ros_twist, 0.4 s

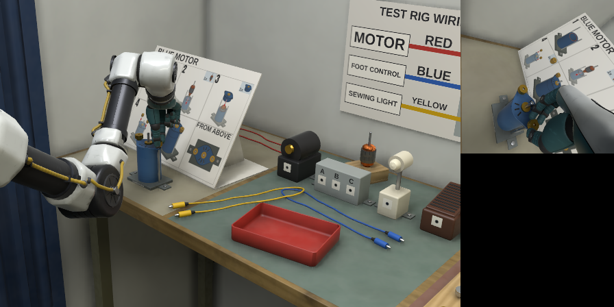R 626 -326 979, 0 -1 -100, 99 13 0, 12, tips 16 33 124, 24 60 125, 6 60 125, -10 41 57, -22 41 52. Base. Camera -661 -599 1477, 92 7 -38, 8 -100 2

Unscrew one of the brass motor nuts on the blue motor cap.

twist: {linear: {x: 0.000, y: 0.001, z: 0.002}, angular: {x: 0.00, y: 0.00, z: 0.05}}
gripper: {position: 0.000}
thumb: {thumb_x: 0.000, thumb_y: -0.008, thumb_z: 0.003}
index: {index_x: 0.001, index_y: 0.005, index_z: 0.003}
middle: {middle_x: 0.000, middle_y: 0.000, middle_z: 0.000}
ring: {ring_x: -0.001, ring_y: 0.004, ring_z: -0.002}
little: {little_x: 0.000, little_y: 0.000, little_z: 0.000}
cmd_vel: {linear: {x: 0.000, y: 0.000}, angular: {z: 0.000}}
